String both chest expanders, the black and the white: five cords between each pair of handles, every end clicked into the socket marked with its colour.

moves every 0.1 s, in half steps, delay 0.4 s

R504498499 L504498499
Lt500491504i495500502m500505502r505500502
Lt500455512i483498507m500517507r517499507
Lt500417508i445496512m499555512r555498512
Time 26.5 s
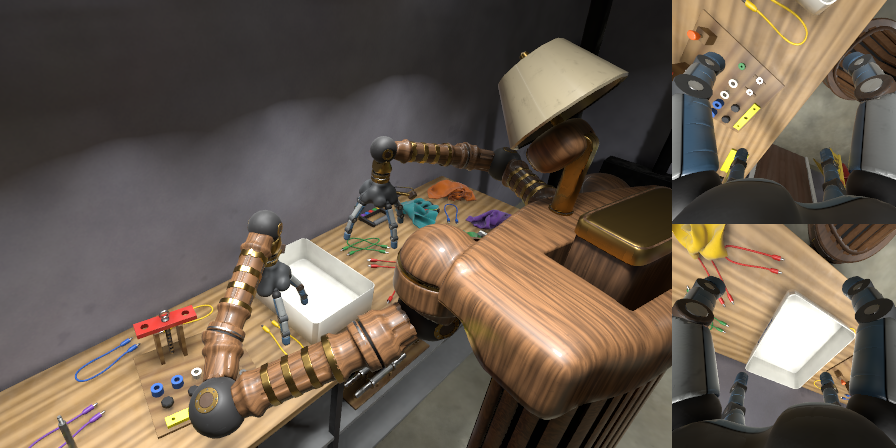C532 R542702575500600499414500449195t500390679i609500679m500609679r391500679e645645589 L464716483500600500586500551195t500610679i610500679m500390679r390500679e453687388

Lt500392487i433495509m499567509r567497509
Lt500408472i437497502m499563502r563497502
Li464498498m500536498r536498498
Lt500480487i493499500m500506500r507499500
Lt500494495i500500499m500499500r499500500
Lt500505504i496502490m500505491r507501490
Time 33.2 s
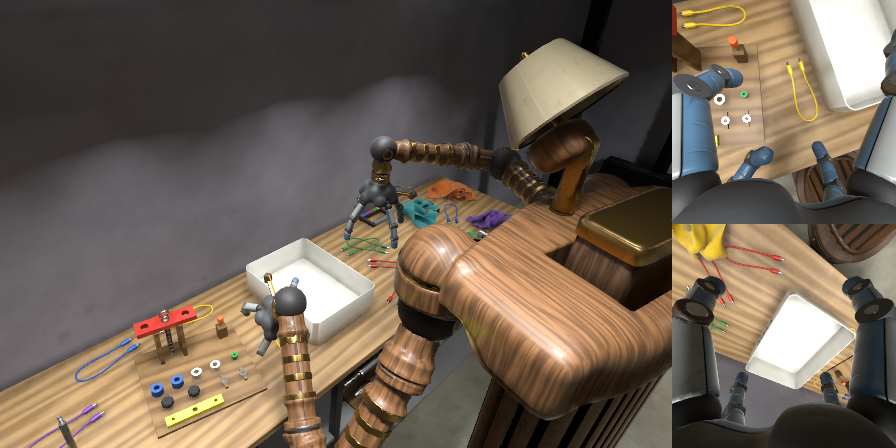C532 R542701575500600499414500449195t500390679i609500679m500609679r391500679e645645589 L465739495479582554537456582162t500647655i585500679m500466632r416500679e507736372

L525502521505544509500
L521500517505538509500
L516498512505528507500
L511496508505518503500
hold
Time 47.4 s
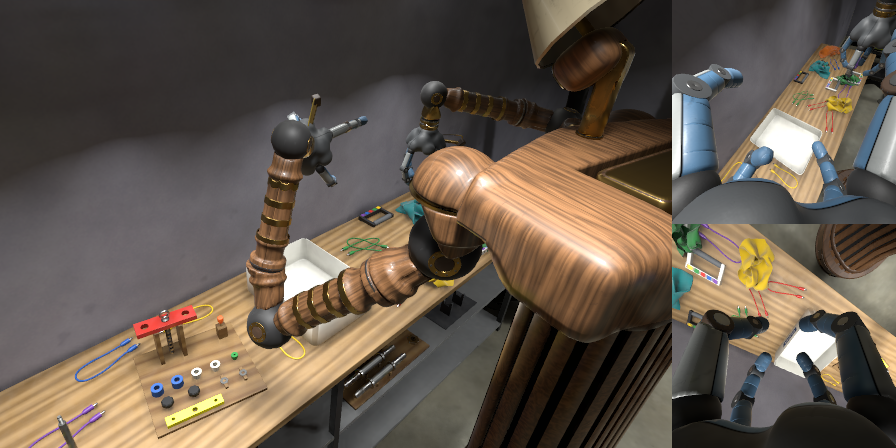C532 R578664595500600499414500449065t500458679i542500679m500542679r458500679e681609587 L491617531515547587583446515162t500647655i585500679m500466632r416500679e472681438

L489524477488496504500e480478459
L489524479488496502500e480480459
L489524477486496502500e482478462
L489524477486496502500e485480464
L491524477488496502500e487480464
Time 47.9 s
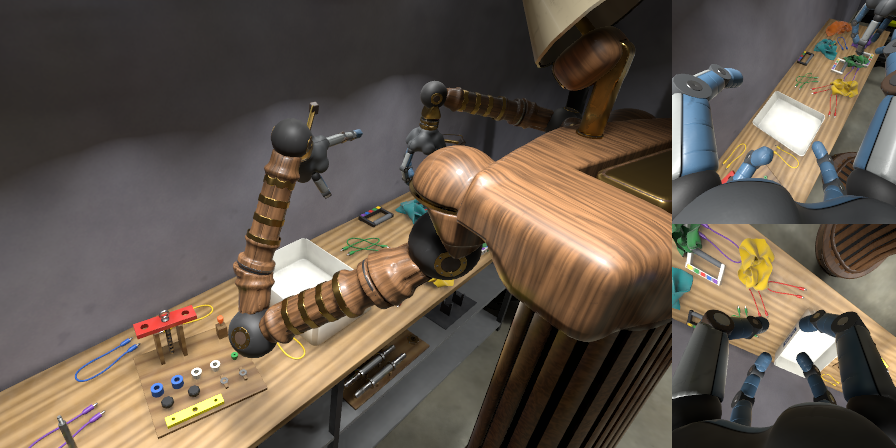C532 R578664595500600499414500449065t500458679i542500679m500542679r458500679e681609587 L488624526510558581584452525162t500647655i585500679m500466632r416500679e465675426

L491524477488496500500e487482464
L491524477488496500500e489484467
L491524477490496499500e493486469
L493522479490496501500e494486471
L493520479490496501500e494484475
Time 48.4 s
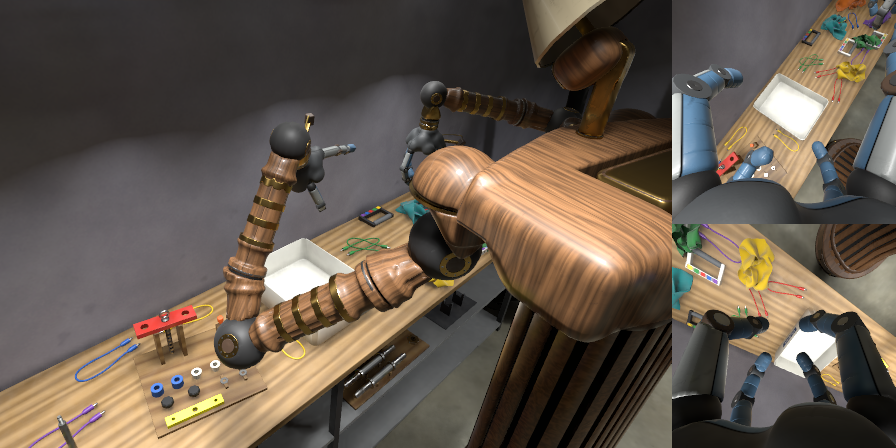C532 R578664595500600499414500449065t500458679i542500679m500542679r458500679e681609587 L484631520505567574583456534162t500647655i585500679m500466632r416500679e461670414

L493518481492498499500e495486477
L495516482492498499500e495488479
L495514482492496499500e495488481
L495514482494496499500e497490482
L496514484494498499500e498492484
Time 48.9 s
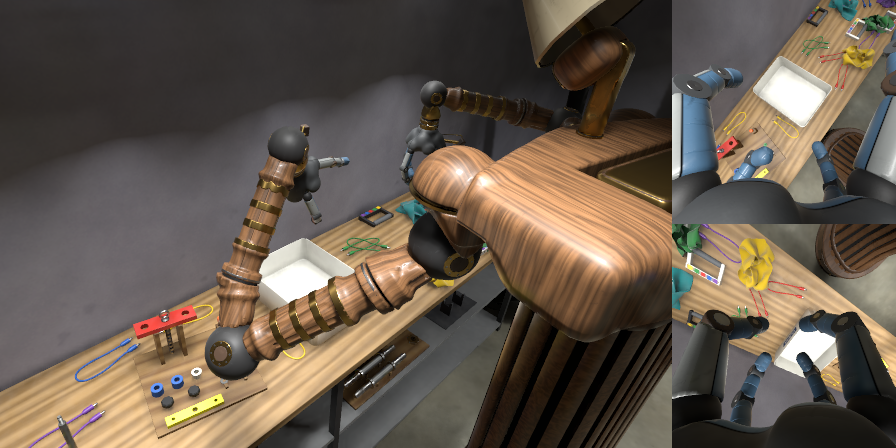C532 R578664595500600499414500449065t500458679i542500679m500542679r458500679e681609587 L481638514503574567582460541162t500647655i585500679m500466632r416500679e459666404

L498510488494498501500e497492490
L499508490496498501500e497492492
L501506490e499492492
L501504492498500498500e499496496
L501502494
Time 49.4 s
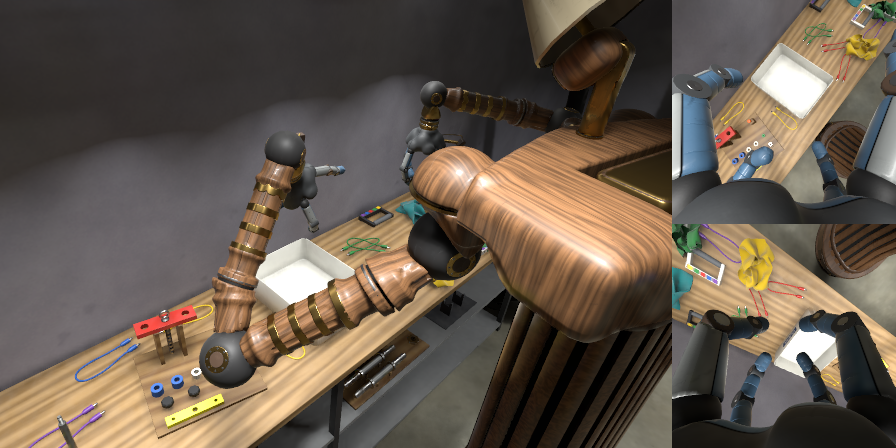C532 R578664595500600499414500449065t500458679i542500679m500542679r458500679e681609587 L479643510502578562581462546162t500647655i585500679m500466632r416500679e458663398

L501500496498498500500
hold
hold
hold
R502504498e496508501 L502504500e499506504
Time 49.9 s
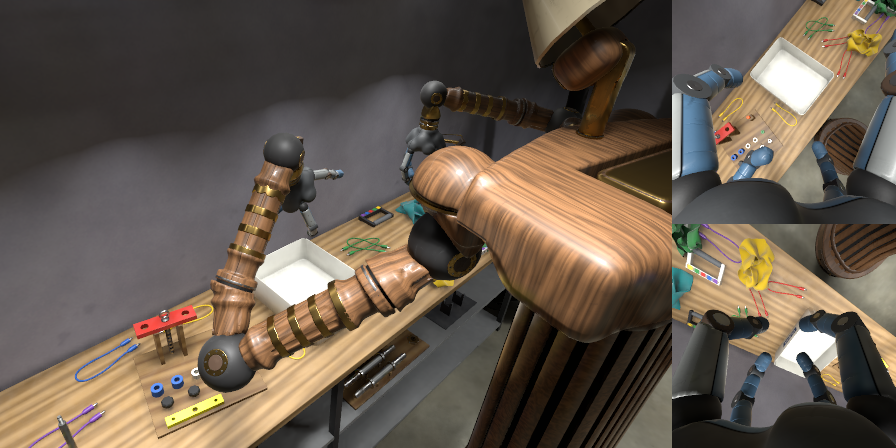C532 R578664595500600500414500449065t500458679i542500679m500542679r458500679e681609587 L478645508502580560580463547162t500647655i585500679m500466632r416500679e458662395

R502516498e496520501 L502516500e499518504
R502530498e496532501 L504528497e499532504
R502540500e496542501 L504540497e500542502
R504548499e496550501 L502550500e504552501
R504550497e496550501 L502550500e506552501
R504542497e496542501 L502540498e502542502
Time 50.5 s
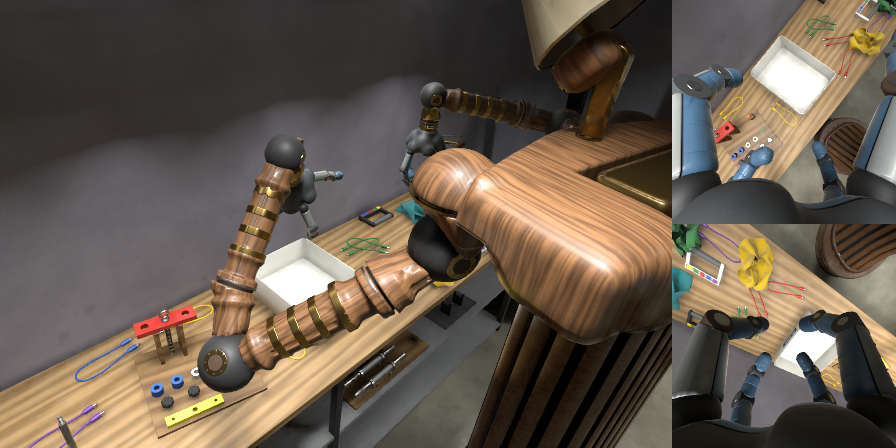C532 R578666595500600500414500449065t500458679i542500679m500542679r458500679e681611587 L478647508501580560580463548162t500647655i585500679m500466632r416500679e458664395

R502536498e496538501 L502534498e498538502
R502534498e496538501 L504532497e497536505
R502534498e496538501 L504534497e499536504
R502532500e496536501 L502534498e499536504
R504534499e496538501 L502534500e499536504
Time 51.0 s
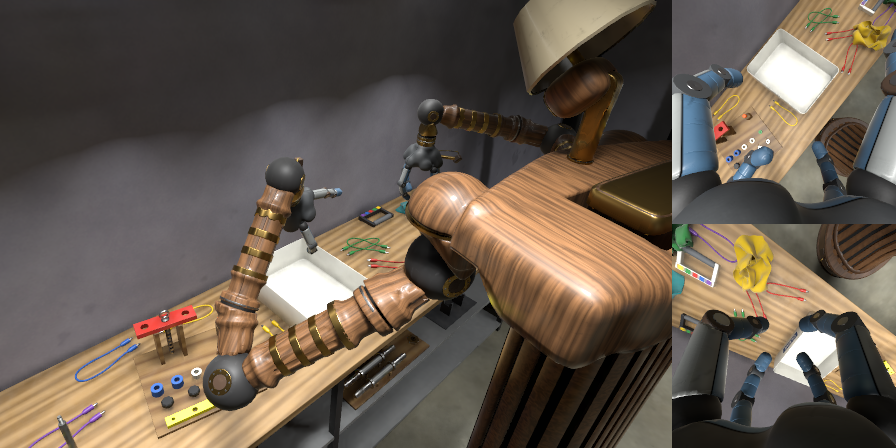C532 R578679595500600499414500449065t500458679i542500679m500542679r458500679e681623587 L478660509501580560580463548162t500647655i585500679m500466632r416500679e459677395

R504534497e496538501 L502534500e499536504
R502534498e496536501 L502532498e496534503
R502536498e494538501 L502536498e498538502
R502536498e496540501 L502536498e499538504
R502530498e496536501 L504530497e495534505
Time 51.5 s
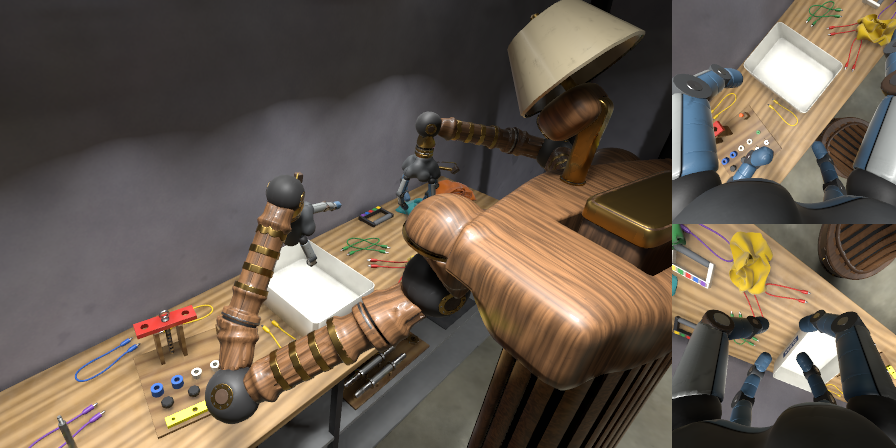C532 R578689595500600500414500449065t500458679i542500679m500542679r458500679e681633587 L478670508501580560580463548162t500647655i585500679m500466632r416500679e459687395

R502520500e496528501 L504520499e491522505
R502508500 Le493508505
hold
hold
hold
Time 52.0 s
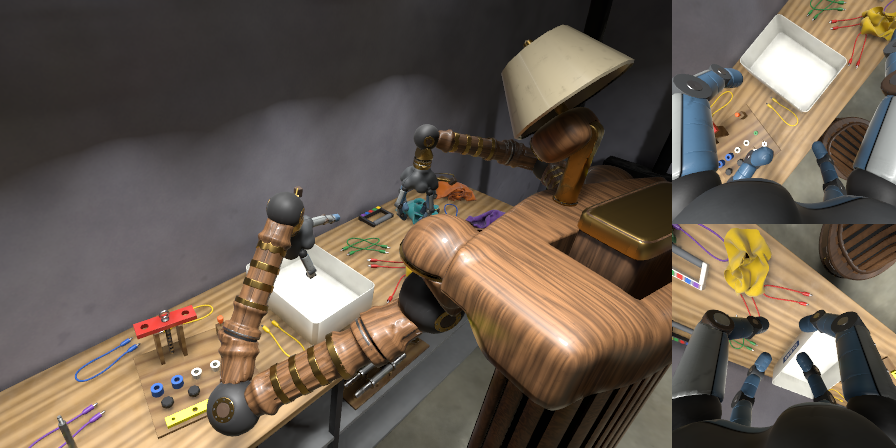C532 R578699595500600499414500449065t500458679i542500679m500542679r458500679e681644587 L478680508501580560580463548162t500647655i585500679m500466632r416500679e459697395

hold
hold
B503494503
B509485508
B515475514
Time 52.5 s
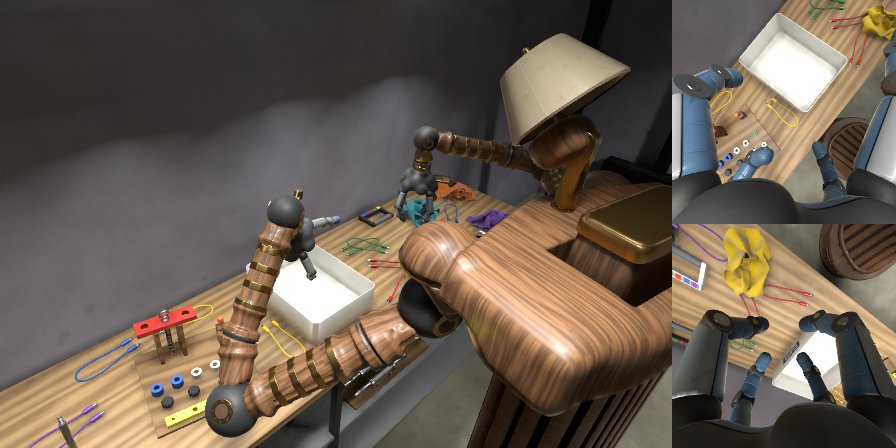C532 R578700595500600500414500449065t500458679i542500679m500542679r458500679e681645587 L478681508501580560580463548162t500647655i585500679m500466632r416500679e458698395

B520465519
B525457523
R506500501 B529451527
B531448529
B532447530
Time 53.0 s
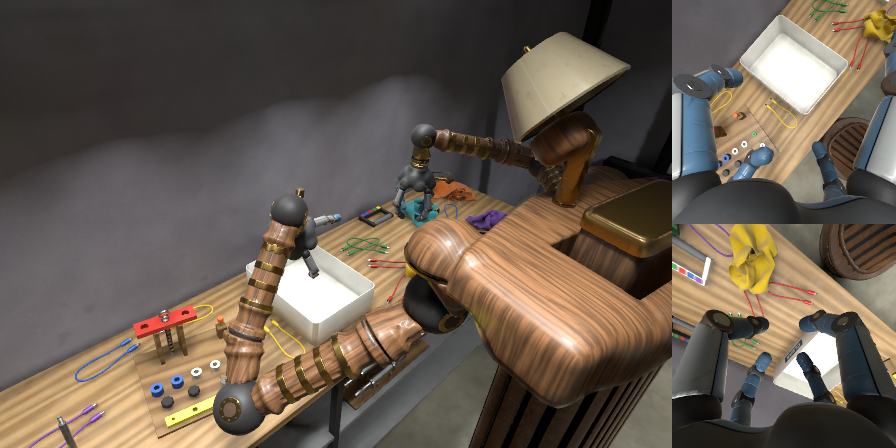C532 R577699601500600500416500446065t500458679i542500679m500542679r458500679e681645595 L480681511499580560578463550162t500647655i585500679m500466632r416500679e462697398

B532447530
B531449528
B528454525
B523461522
B518468518
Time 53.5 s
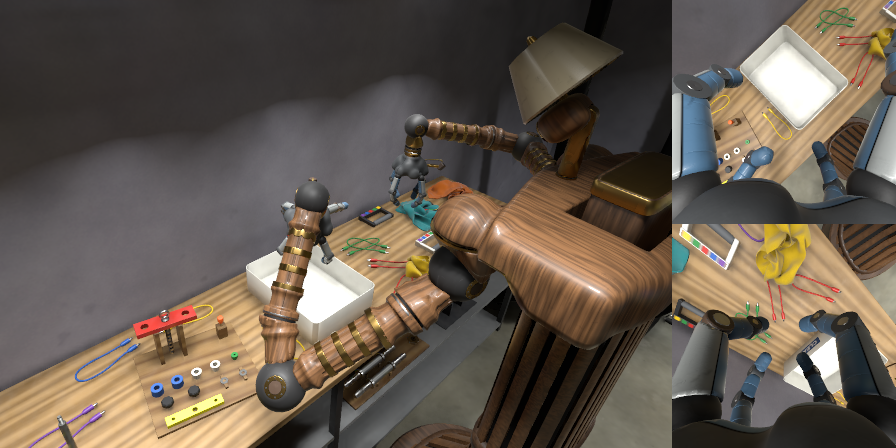C532 R574700626500600499422500437065t500458679i542500679m500542679r458500679e677645629 L487681526493580560572463558162t500647655i585500679m500466632r416500679e480698410

B513478512
B507488507
hold
hold
hold
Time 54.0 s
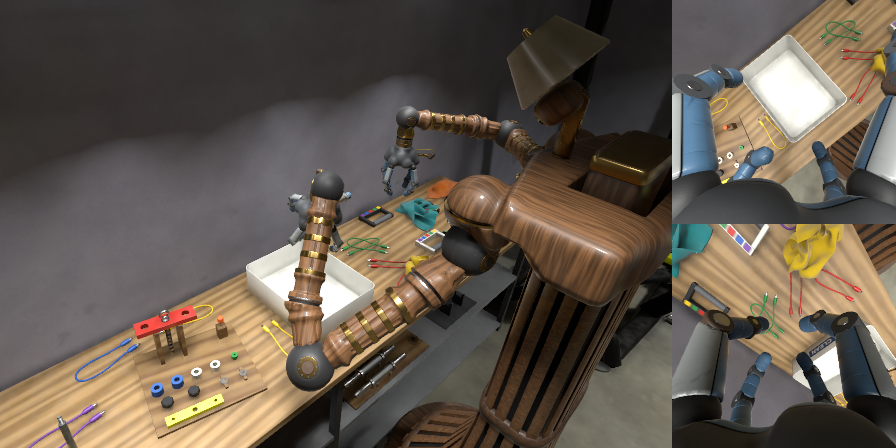C532 R569700645500600499428499431065t500458679i542500679m500542679r458500679e672645659 L492681539487580558567463565162t500647655i585500679m500466632r416500679e496698422

hold
hold
hold
hold
hold
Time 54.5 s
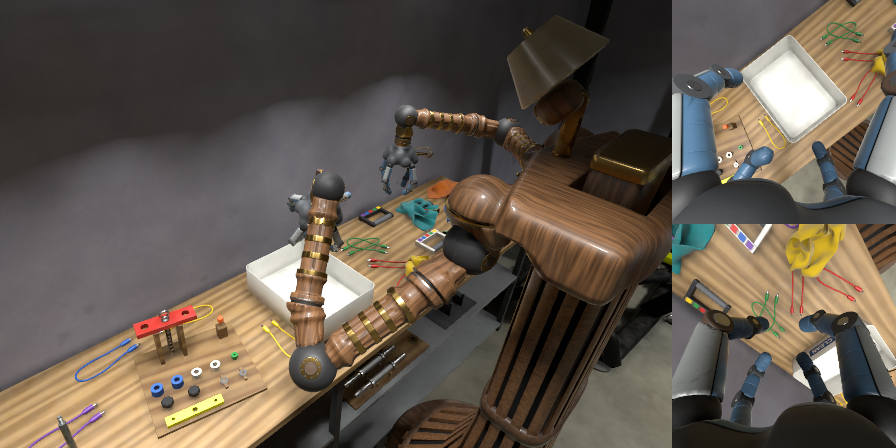C532 R568699645500600500428500430065t500458679i542500679m500542679r458500679e670645662 L491681538487580559566463565162t500647655i585500679m500466632r416500679e497698424

hold
R509498505 L505504509498500500500e490488503
R518500515 L511512523496502501500e482476505
R533500530 L521524543494502499500e474468518
R547498542 L527534563490502498500e464472546
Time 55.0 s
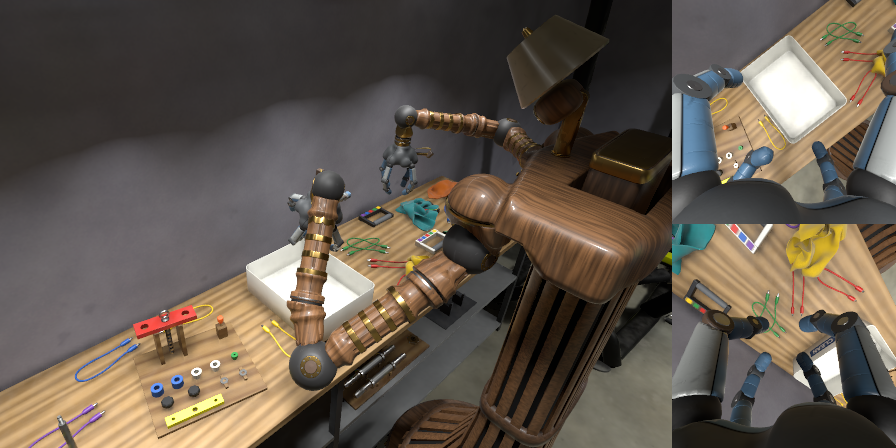C532 R568700646500600499428500430065t500458679i542500679m500542679r458500679e670645662 L492681539487580559567463565162t500647655i585500679m500466632r416500679e497698424

R551498547 L534544580488504498500e461480579
R549500545 L538550593486506498500e462488599
R537500533 L541552597486506500500e465486608
R523498519 L540554595486504500500e472488611
R511498506 L540554593486504498500e480490612
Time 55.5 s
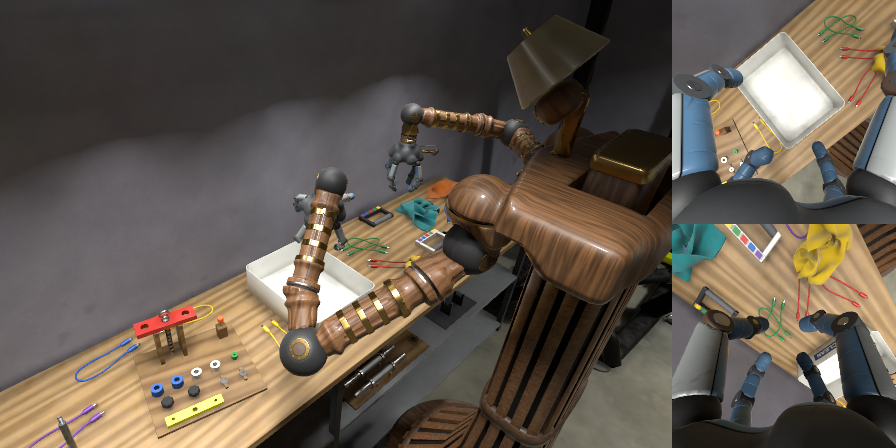C532 R576700653500600500428500430065t500458679i542500679m500542679r458500679e678645662 L496688550489584553567467566162t500647655i585500679m500466632r416500679e492691429

L538554595486506498500e489490615
L538554595486506498500e495492614
L540556595486506498500e503494615
L540556595488504498500e510496612
L538558593488504498500e518496609
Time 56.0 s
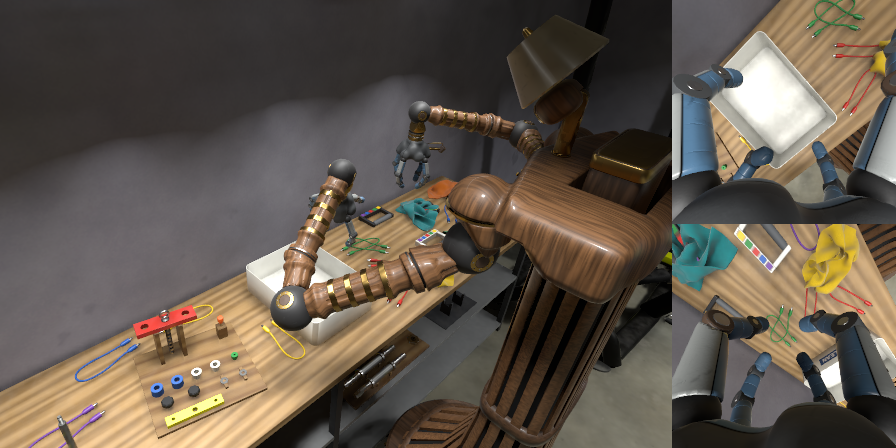C532 R583700660500600499428499430065t500458679i542500679m500542679r458500679e686646661 L506703577493591540570476567162t500647655i585500679m500466632r416500679e483687458

L536562590488506500500e524498606
L535566588488506500500e531502603
L535572584488504500500e537504598
L532576582488504500500e548516594
L532580578488504500500e556522591
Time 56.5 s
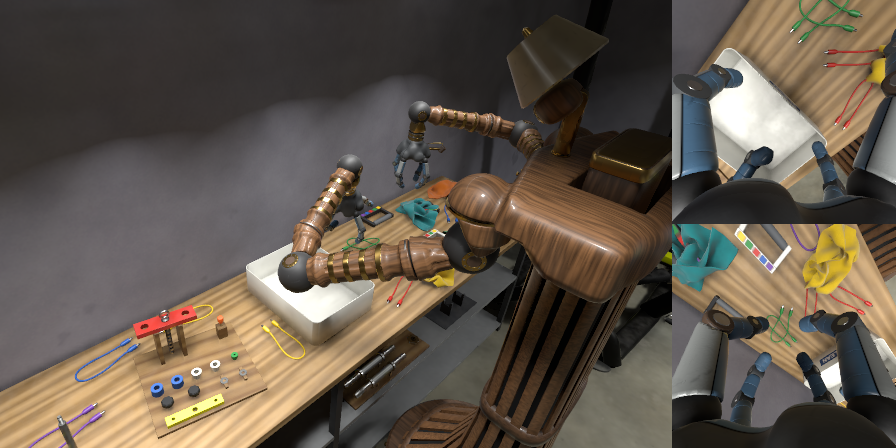C532 R583700660500600500428500430065t500458679i542500679m500542679r458500679e686646661 L517720603497597525573484567162t500647655i585500679m500466632r416500679e484685489

L531584574490504499500e557516587
L529586571490504499500e559510582
L526584569490504499500e565506583
L523576561492504499500e564502575
L521562549494504501500
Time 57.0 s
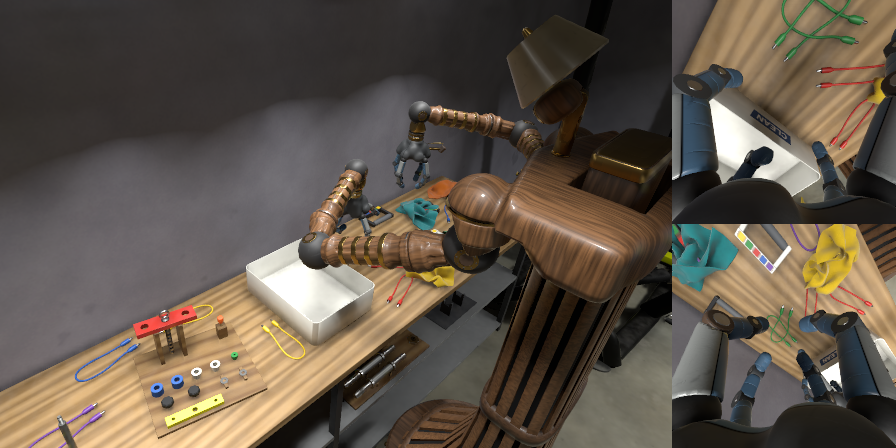C532 R583700660500600500428500430065t500458679i542500679m500542679r458500679e686646661 L526742626499599511576493565162t500647655i585500679m500466632r416500679e496687517

L515542532498502500500
L509524517500502500500
L501510506
hold
hold
